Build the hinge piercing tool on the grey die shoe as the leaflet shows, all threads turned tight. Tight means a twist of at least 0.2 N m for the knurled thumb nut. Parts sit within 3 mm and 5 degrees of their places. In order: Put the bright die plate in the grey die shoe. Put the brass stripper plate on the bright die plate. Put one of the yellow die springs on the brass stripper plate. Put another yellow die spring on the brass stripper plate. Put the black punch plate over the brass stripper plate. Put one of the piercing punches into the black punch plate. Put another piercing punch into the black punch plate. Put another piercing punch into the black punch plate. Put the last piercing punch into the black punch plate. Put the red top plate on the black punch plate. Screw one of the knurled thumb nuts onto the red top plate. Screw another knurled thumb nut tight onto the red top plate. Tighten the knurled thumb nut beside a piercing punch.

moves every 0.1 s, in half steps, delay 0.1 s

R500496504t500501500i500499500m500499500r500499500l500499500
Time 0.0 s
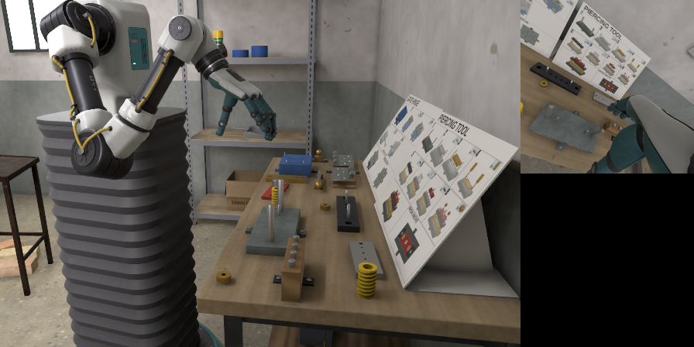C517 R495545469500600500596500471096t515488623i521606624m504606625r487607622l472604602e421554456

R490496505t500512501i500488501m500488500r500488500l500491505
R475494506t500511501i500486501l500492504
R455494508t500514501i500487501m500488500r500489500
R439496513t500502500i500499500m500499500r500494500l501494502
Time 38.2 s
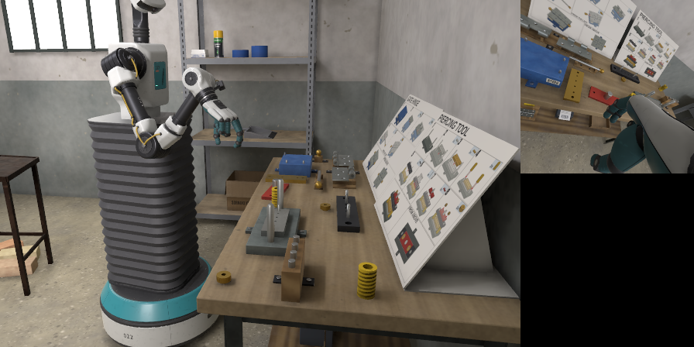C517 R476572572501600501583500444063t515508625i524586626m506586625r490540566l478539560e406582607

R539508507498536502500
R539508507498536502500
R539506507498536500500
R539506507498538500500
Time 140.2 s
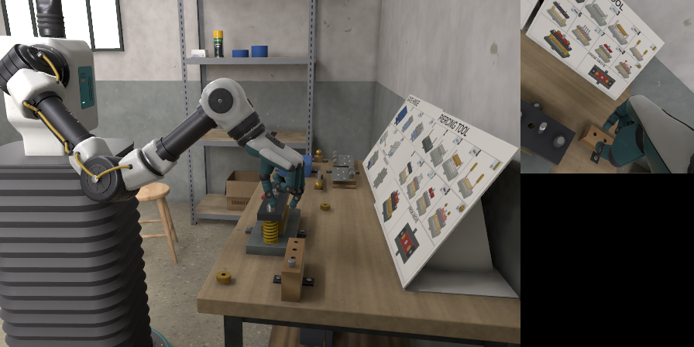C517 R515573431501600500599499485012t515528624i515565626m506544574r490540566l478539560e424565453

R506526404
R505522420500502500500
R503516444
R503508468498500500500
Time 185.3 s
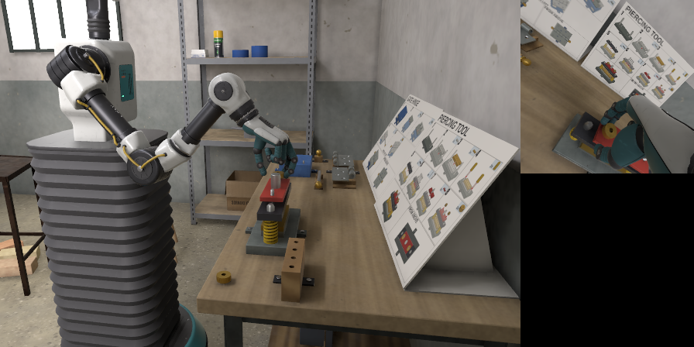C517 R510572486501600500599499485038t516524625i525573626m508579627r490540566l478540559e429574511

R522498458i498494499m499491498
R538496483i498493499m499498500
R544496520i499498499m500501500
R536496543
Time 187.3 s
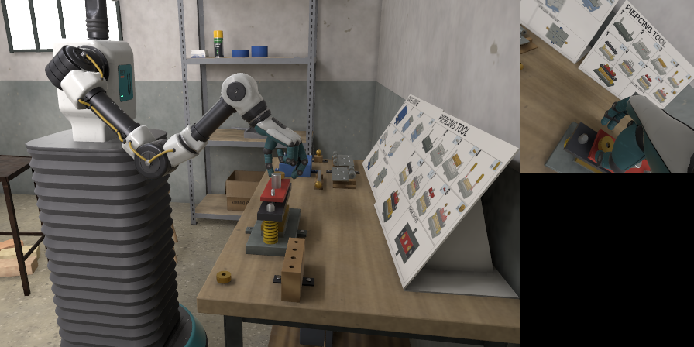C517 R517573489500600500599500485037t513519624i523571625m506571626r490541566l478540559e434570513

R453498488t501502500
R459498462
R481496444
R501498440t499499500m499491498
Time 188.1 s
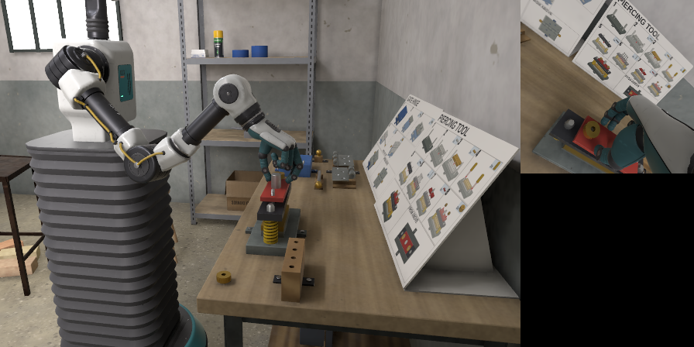C517 R515573478500600501599500485032t515523624i524570625m506570625r490541566l478540559e430571504

R513496555i500501500
R493496560
R472496548t510508500
R458498522t507509499
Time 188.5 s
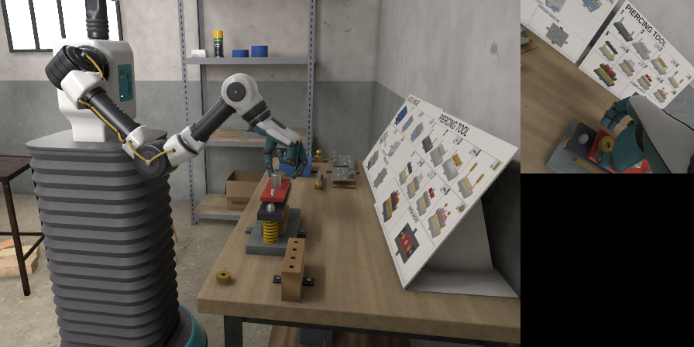C517 R517573488500600500599500485037t513519625i524571625m506570625r490541566l478540559e434570513

R453498488t501502500m500501500
R461498462
R481498444
R499498442m499491498
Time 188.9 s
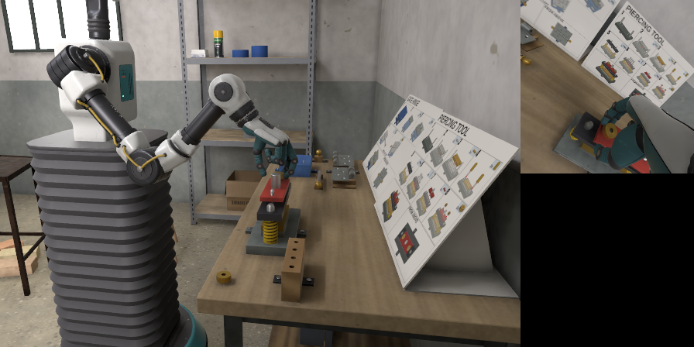C517 R510573486501600500599499485038t516523624i524573625m507579626r490541566l478540559e429575511

R520498456m500491499
R538496483i498493500m500498500
R545496518i500498500
R536496543m500502500
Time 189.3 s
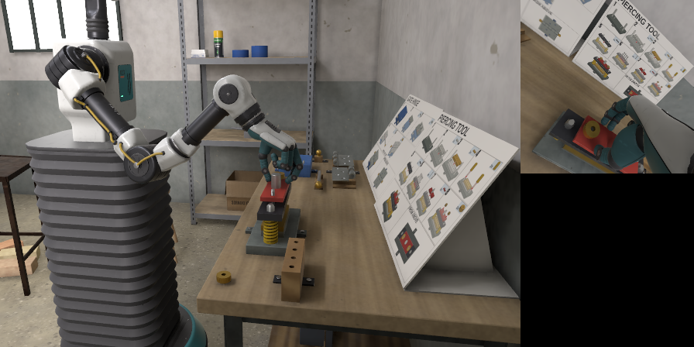C517 R514573478500600501599500485033t516523624i524571625m506569625r490541566l478540559e430571504

R515496556i500501500
R493496560i500501500
R472496550t510508500
R460498527t507509499
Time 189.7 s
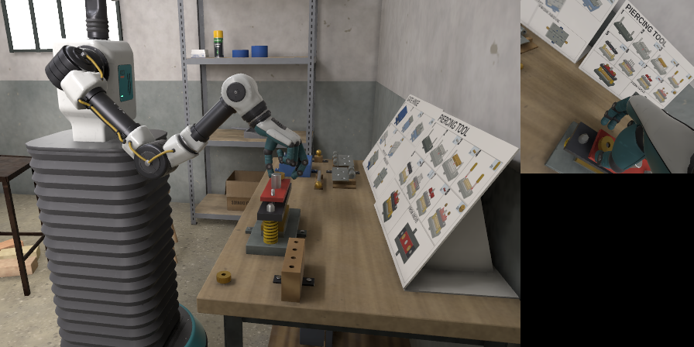C517 R517573488500600500599500485037t513519625i524571625m506571625r490541566l478540559e434571513

R467498507t501502500
hold
R496496500t498499500
Rt499499500m500499500
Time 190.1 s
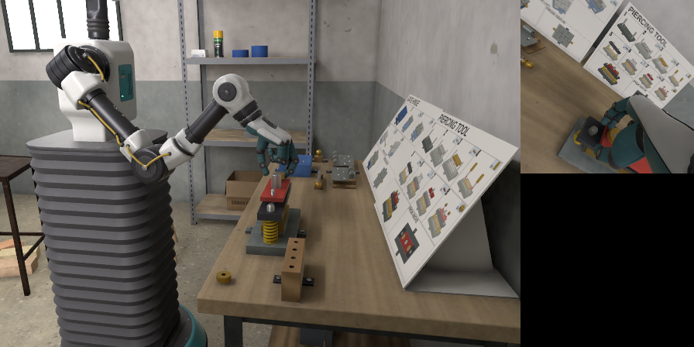C517 R512573490500600500599500485033t516523624i524571625m507572625r490541566l478540559e431574515

hold
R491496491
R476496472
R476498454m499497500
R489498441
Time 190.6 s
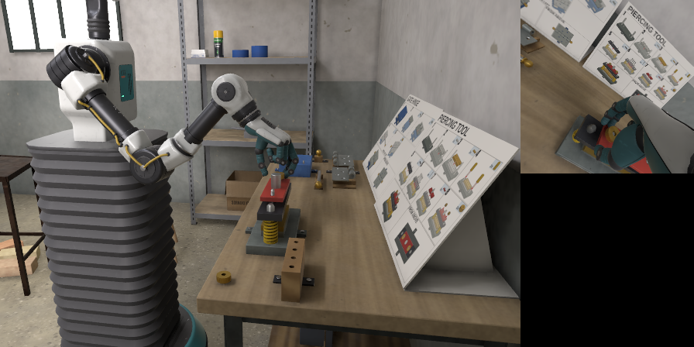C517 R511573488501600500599500485036t515523624i524571625m508577626r490541566l478540559e429575512

R511498449m498489498
R531498469i498492499m500496499
R544496502m501500500
R543496534i500499500m501502500
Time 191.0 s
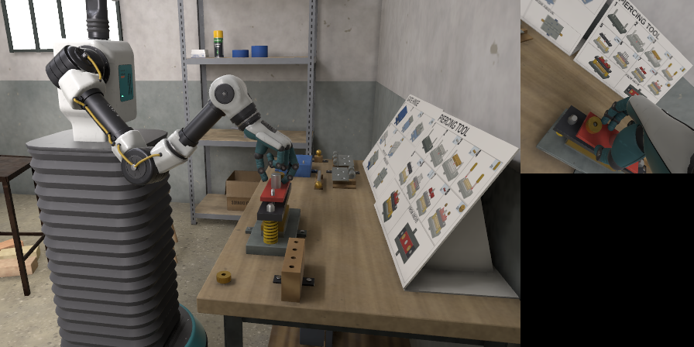C517 R513573478500600501599500485033t515523624i524571625m506569625r490541566l478540559e429572504

R526496552
R503496560
R481496555t509505500
R464496539t511510500
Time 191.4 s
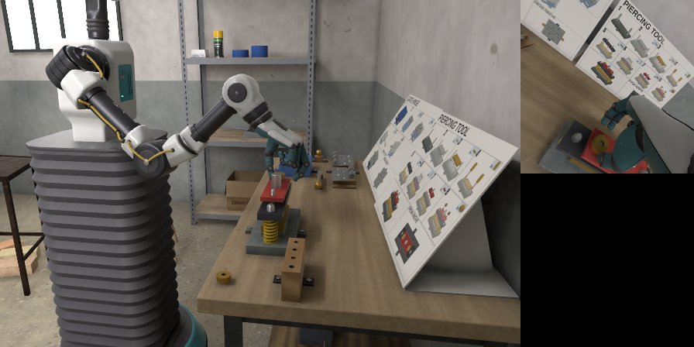C517 R518573485500600500599500485041t507515624i524571625m507571625r490541566l478540559e434570512

R455498504t504505500
R454498474t500501500
R470498451t498499500
R489498441
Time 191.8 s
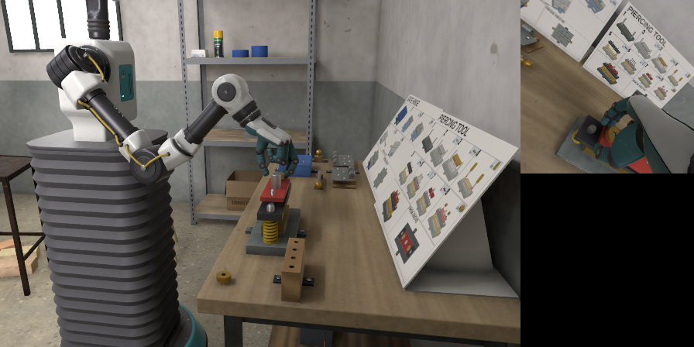C517 R511573489501600500599499485035t517524624i524571625m508576626r490541566l478540559e429575512

R511498449m498490498
R531498467i498492499
R542496500m500499500
R543494532i500499500m500501500
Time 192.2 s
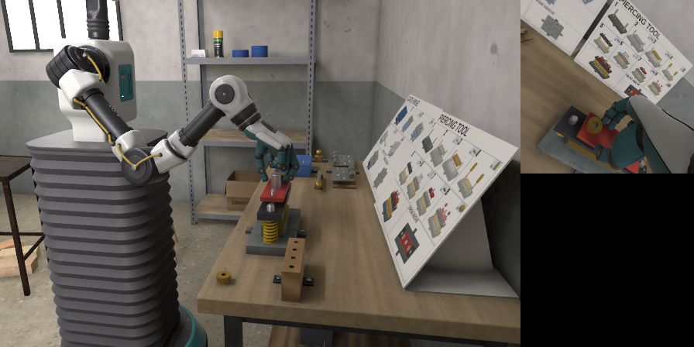C517 R513573478500600501599500485033t515523624i524571625m506570625r490541566l478540559e429572504

R526496552i500501500
R503496560
R481496557t509505500
R464496539t511509500
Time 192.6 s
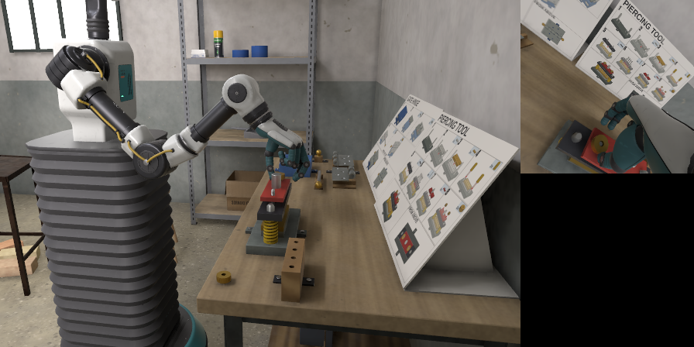C517 R518573485500600500599500485041t507515624i524571625m506571625r490541566l478540559e434570512

R455498504t504504499
R456498474t500501500
R470496451t498499500
R489498441
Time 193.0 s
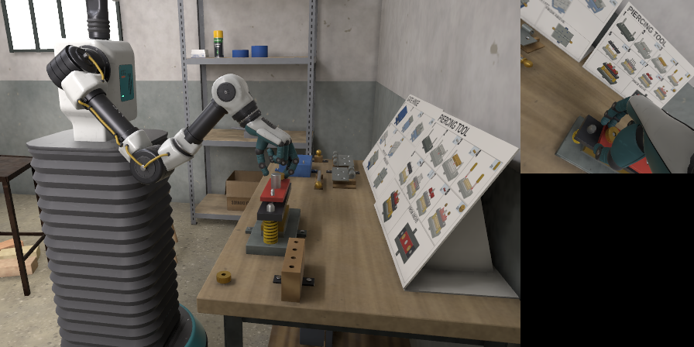C517 R511573489501600500599499485035t517524624i524571625m507576626r490541566l478540559e429575512

R511498449m499490498
R531498469i498492499
R542496502m500499500
R543496532i500499500m501501501
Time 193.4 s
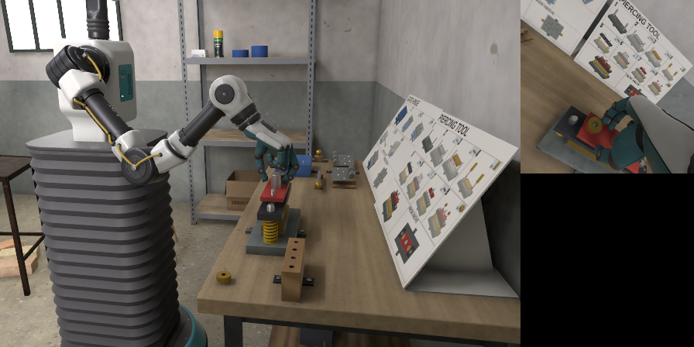C517 R513573478500600501599500485033t515523624i524571625m506570625r490541566l478540559e429572504

R528496551
R505494559i500501500m500501500
R481496555t509506500
R462496539t511510500
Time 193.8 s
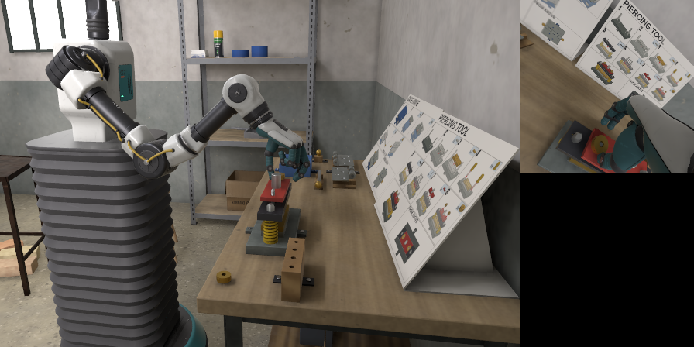C517 R518573484499600500599501485040t506516624i524570625m507571625r490541566l478540559e434570512

R453498506t504505500
R456496474t500501500
R472498451t498499500
R489498439m499494499
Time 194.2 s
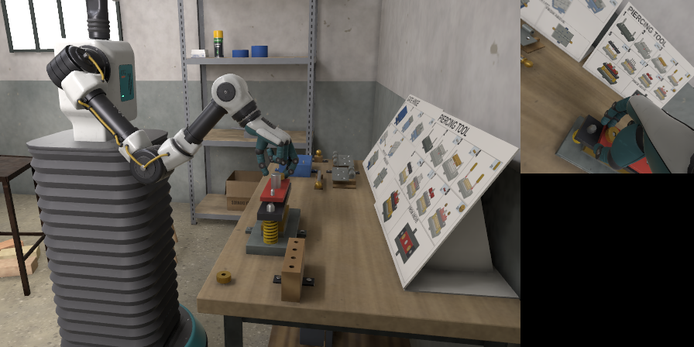C517 R512573489501600500599499485034t517524624i524571625m507574626r490541566l478540559e429575512

R507498461m499490498
R520496504i498492499
R523496532i499495500m500499500
R516496527i500499500m500501500
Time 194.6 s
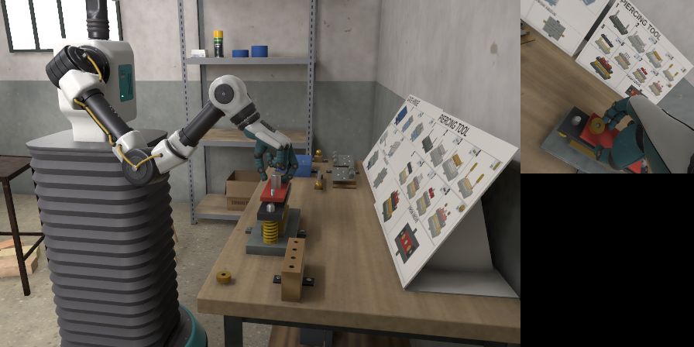C517 R512573481500600501599500485033t515523624i524572625m506570625r490541566l478540559e429573506

hold
hold
hold
hold
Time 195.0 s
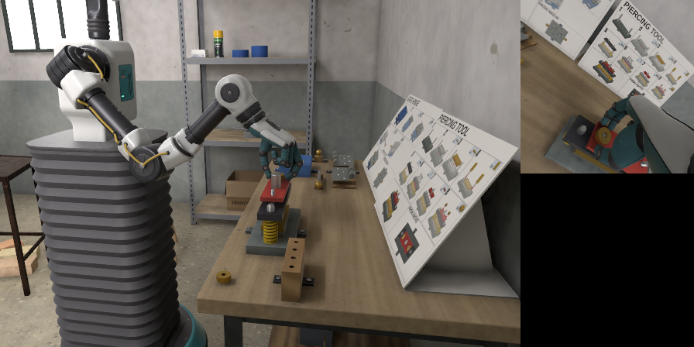C517 R514573484500600500599500485033t515523624i524571625m506571625r490541566l478540559e431572509

hold
R498482504t500497500i500503500m500503500
R498464502
R498438502
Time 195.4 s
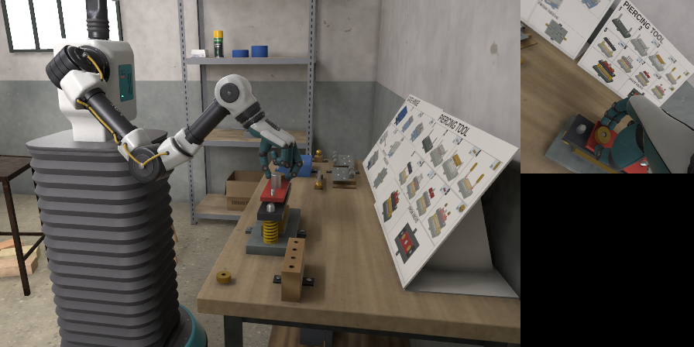C517 R514573484500600500599500485034t515522624i524571625m506571625r490541566l478540559e431572509

R496422496
R488418477
R478432452
R468470427
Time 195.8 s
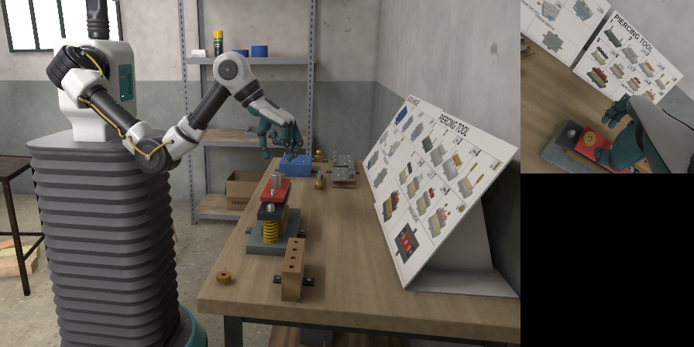C517 R514561483500600500599500485039t515520624i524574625m506574625r490541566l478540559e437565506

R461506414
R460534410
R462540412
R463544414
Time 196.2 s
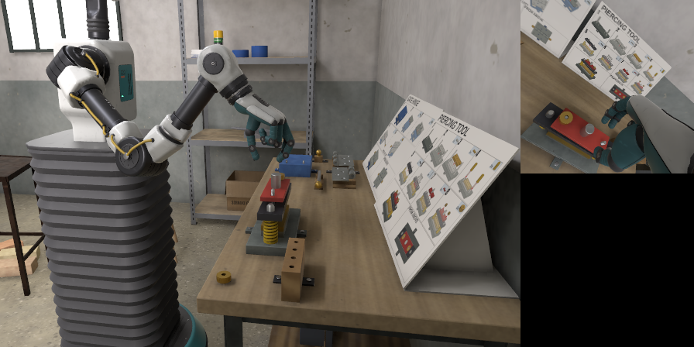C517 R507559466500600500599500485039t515520624i524574625m506574625r490541566l478540559e428564489

R461544414
R461542414
R462544412
R461544414
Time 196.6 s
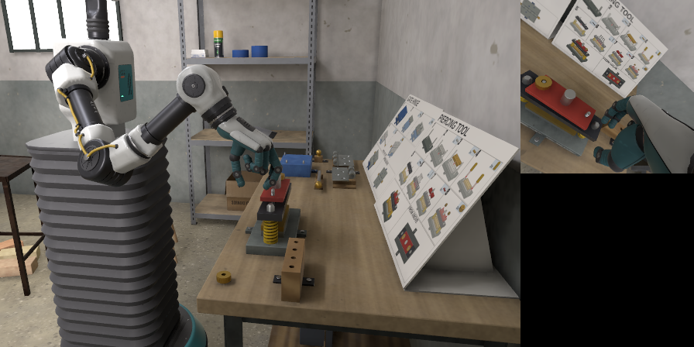C517 R499568448500600500599500485039t515520624i524574625m506574625r490541566l478540559e413563474

R461544414
R463544414
R465546419
R468550429
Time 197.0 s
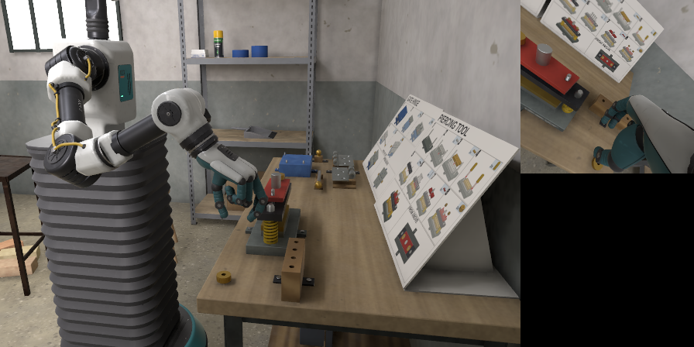C517 R492578429500600501599500485039t515520624i524574625m506574625r490541566l478540559e401558465

R473548443
R483542468
R493532489
R500516502
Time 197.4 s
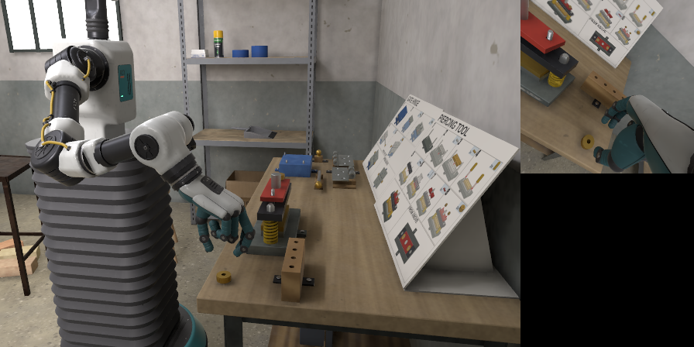C517 R487588417500600501599500485039t515520624i524574625m506574625r490541566l478540559e397556462

R500504504
hold
hold
hold
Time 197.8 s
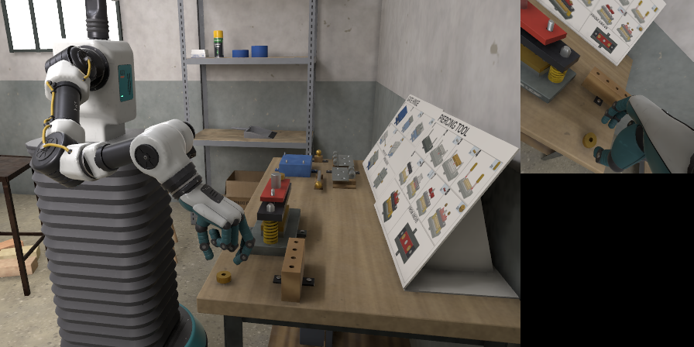C517 R487591417500600500599500485039t515520624i524574625m506574625r490541566l478540559e397557463

R495510506
R493526509
R493538509
R495538508498500500500
R497534506
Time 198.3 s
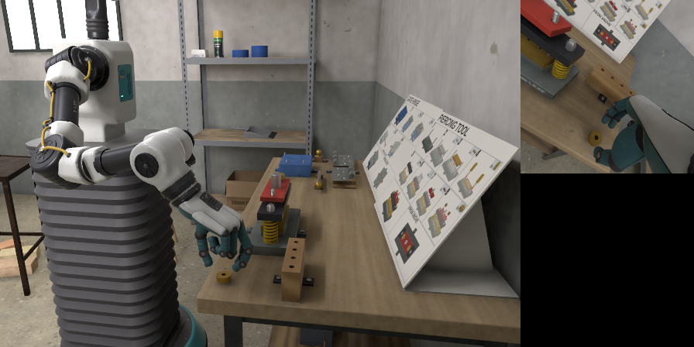C517 R486596418500600500599500485039t515520624i524574625m506574625r490541566l478540559e396559464

R500524504
R498510502
R498502502
hold
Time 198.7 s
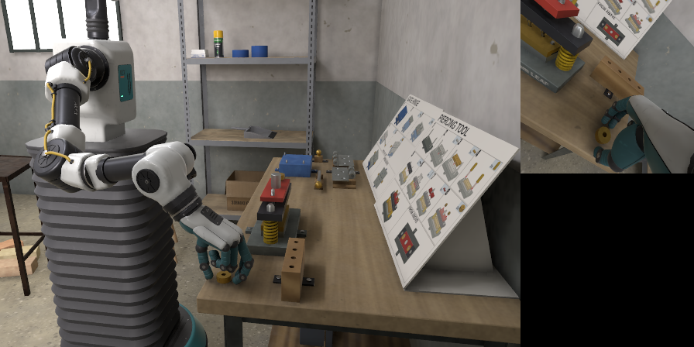C517 R486602418500600500599500485039t515520624i524574625m506574625r490541566l478540559e396562465

hold
Rt500505500i500496500m500496500
hold
Rt500505500i500496500m500496500
Rt500504500i500496500m500496500
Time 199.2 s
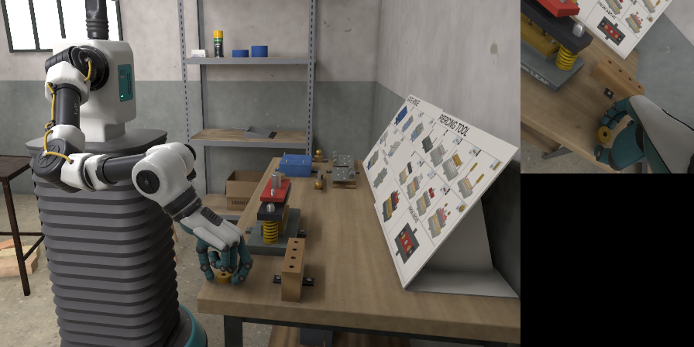C517 R486602418500600500599500485033t515523624i524571625m506571625r490541566l478540559e396562465

Rt500504500i500496500m500496500
Rt500504500i500496500m500496500
Rt500504500i500496500m500496500
Rt500499500i500496500m500496500
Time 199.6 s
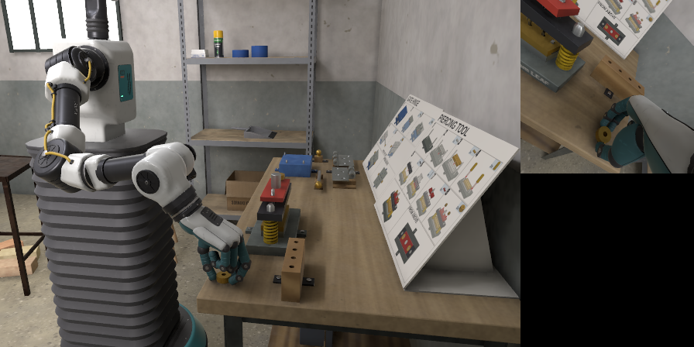C517 R486602418500600500599500485024t515527624i524566625m506566625r490541566l478540559e396562465

Rt500501500i500499500m500501500
Rt500506498i500498499m500499499r500500499
Rt501512497i499497499m500498499r500500497l501500498
Rt501513497i499496499m500496499
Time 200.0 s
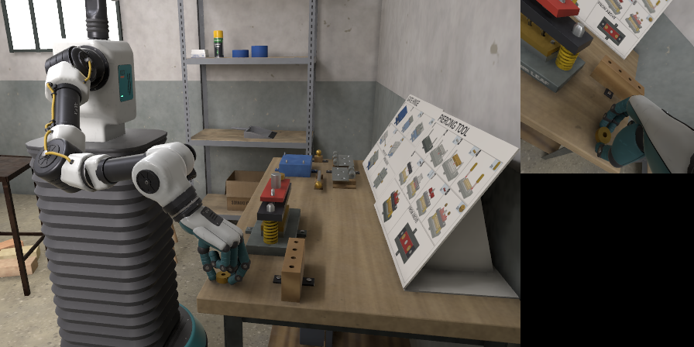C517 R486602418500600500599500485023t515527624i524565625m506565625r490541566l478540559e396562465

R498488502t501510498i499495499r500500497l501501497
R498474502i499493498m500495498r500500497
R498452502m500494498l500500498
R500428504r500500497l500500498
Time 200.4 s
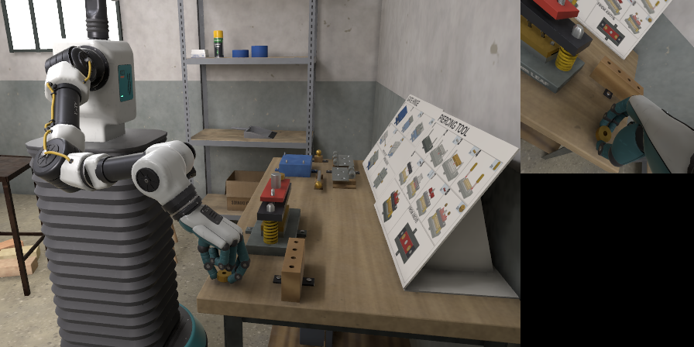C517 R486601418500600500599500485021t515530624i524566625m506565625r490541562l479540556e396561465

R503414512500496500500
R510410523500488500500t502511497i499494499m500496499r500501497l500501498
R517420534500478500500
R526430544500470500500r500501498l500501498
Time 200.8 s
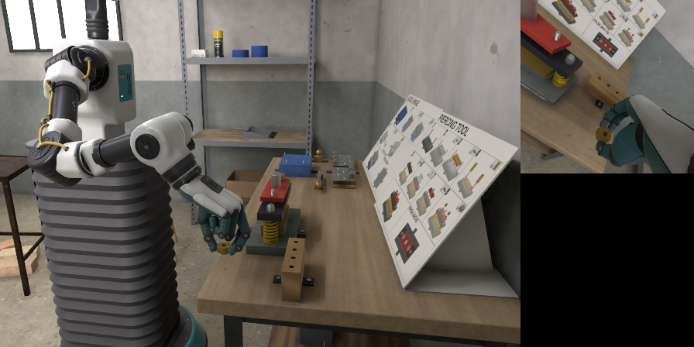C517 R487586420500600499599500488020t515529624i524565625m506564625r490541559l479541554e396556462

R531446553500466500500
R535456561500464500500t501510497i499494498m500495498r499501498l500501498
R535462563500464500500
R536464565502464500500
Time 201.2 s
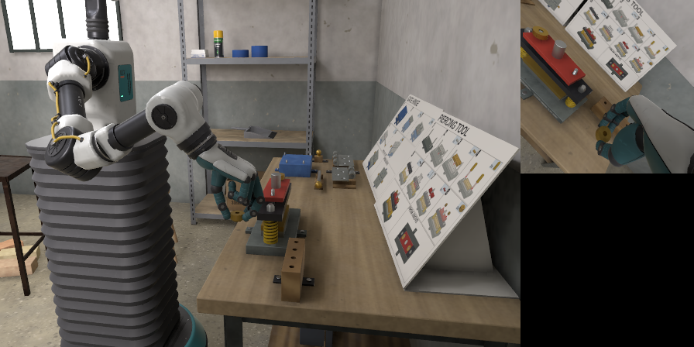C517 R493575430500600499599500511020t515530624i524565626m506564625r490542557l478542552e405554464

R536466565502466500500
R536468567500466500500
R536470565500466500500
R538472566500464500500
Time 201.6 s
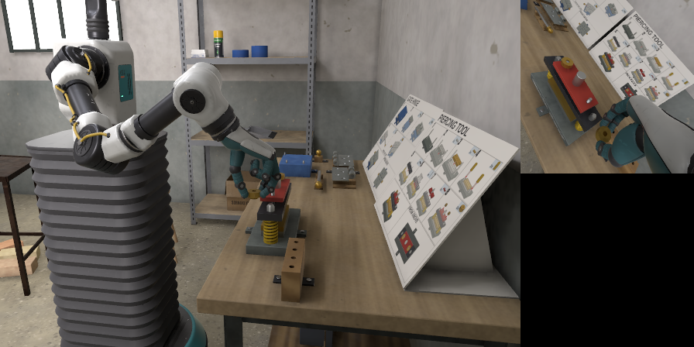C517 R501568443500600500594500535020t515529624i524565625m506564625r490542556l478542551e418553470

R537478563500466500500
R531488559500470500500
R520502544500478500500
R510516523500488500500
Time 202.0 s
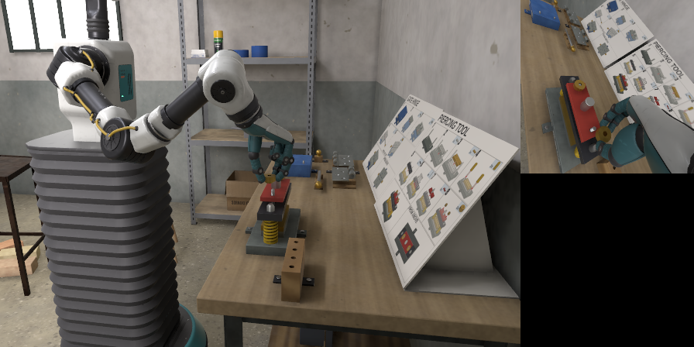C517 R509565455500600500583500556020t515530624i524565625m506564625r490542556l478542551e429550477

R501518506
R498510502
hold
hold
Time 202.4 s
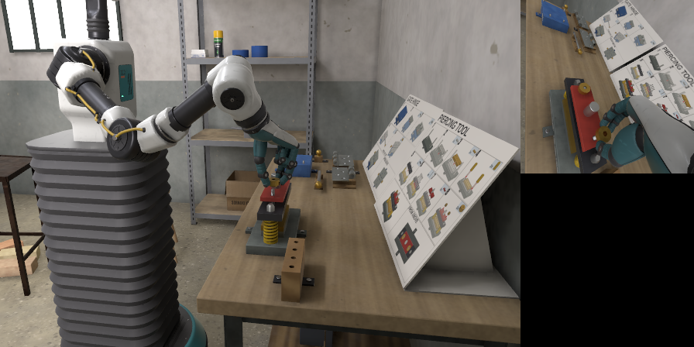C517 R510568458500600500580500560020t515530624i524565625m506564625r490542556l478542551e431551479

R498496502
R496498502
R494500501
R496500502
R498502502
